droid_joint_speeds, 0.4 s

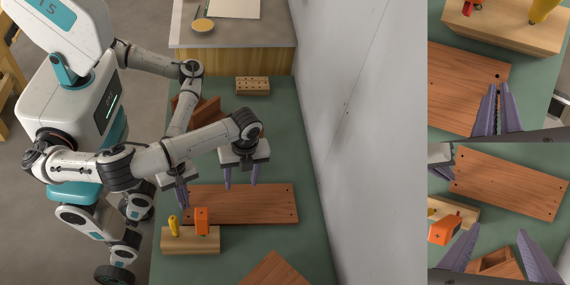R joints 120 18 -119 61 -56 89 107, 569 -160 286, 0 0 -100, 95 31 0, 64. L joints 81 -1 -96 94 -109 73 41, 382 -136 61, 14 -21 -97, -83 -55 0, 6. Torso joints 369. Base. Camera 584 -727 1180, -10 61 -78, 99 15 -1

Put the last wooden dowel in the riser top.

[0.00, 0.00, 0.00, 0.00, 0.00, 0.00, 0.00, 0.50, -0.02, -0.13, 0.02, -0.25, 0.03, -0.02, -0.13, 1.00, 0.000, 0.000, 0.000, 0.000]
